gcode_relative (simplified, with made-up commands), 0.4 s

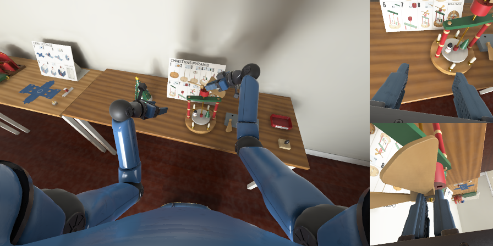R 712 -95 326, 34 69 -64, -90 44 0, 13. L 552 153 322, 67 -37 -64, -48 -88 0, 65. Base. Head 3 54. Camera 103 4 826, 58 3 -81, 5 -100 0

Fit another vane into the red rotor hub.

T1 G91 G1 X5.0 Y-1.0 Z0.1 A-0.3 B0.0 C16.2 S0.0
